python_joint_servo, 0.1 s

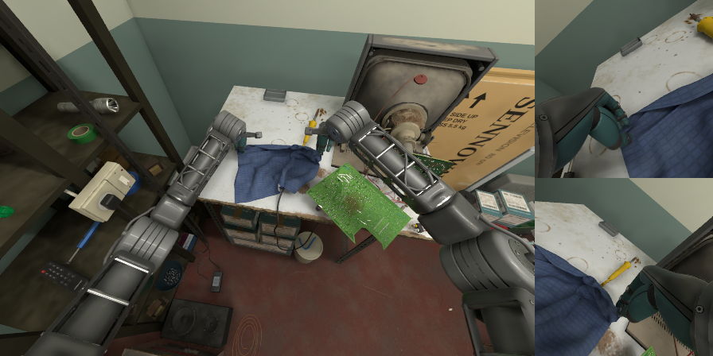R joints 76 23 -69 72 47 -74 46, 714 -106 837, 0 0 -100, 100 1 0, 0, tips 14 40 124, 22 50 125, 4 48 125, -13 47 121. L joints 55 11 -33 63 13 -76 34, 747 181 766, 1 0 -100, -98 -20 -1, 13, tips 14 -32 124, 21 -61 125, 4 -58 125, -13 -58 122. Torso joints 166. Base. Head 8 55. Camera 232 10 1320, 57 8 -82, 14 -99 0
right.servo_j([1.334, 0.396, -1.206, 1.252, 0.819, -1.298, 0.803])
right.gripper.move(0.000)
right.move_thumb(0.014, 0.040, 0.124)
right.move_index(0.022, 0.050, 0.125)
right.move_middle(0.004, 0.048, 0.125)
right.move_ring(-0.013, 0.047, 0.121)
left.servo_j([0.962, 0.198, -0.569, 1.095, 0.234, -1.335, 0.595])
left.gripper.move(0.013)
left.move_thumb(0.014, -0.032, 0.124)
left.move_index(0.021, -0.061, 0.125)
left.move_middle(0.004, -0.058, 0.125)
left.move_ring(-0.013, -0.058, 0.122)
torso.move(0.166)
base.move(0.000, 0.000, 0.000)
head.move(0.140, 0.960)

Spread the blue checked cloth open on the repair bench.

right.servo_j([1.334, 0.397, -1.206, 1.254, 0.819, -1.298, 0.804])
right.move_thumb(0.022, 0.083, 0.097)
right.move_index(0.018, 0.021, 0.110)
right.move_middle(0.005, 0.035, 0.117)
right.move_ring(-0.013, 0.046, 0.121)
left.servo_j([0.960, 0.198, -0.569, 1.095, 0.235, -1.332, 0.594])
left.gripper.move(0.004)
left.move_thumb(0.015, -0.036, 0.124)
left.move_index(0.021, -0.057, 0.125)
left.move_middle(0.004, -0.053, 0.125)
left.move_ring(-0.013, -0.053, 0.122)
head.move(0.141, 0.960)
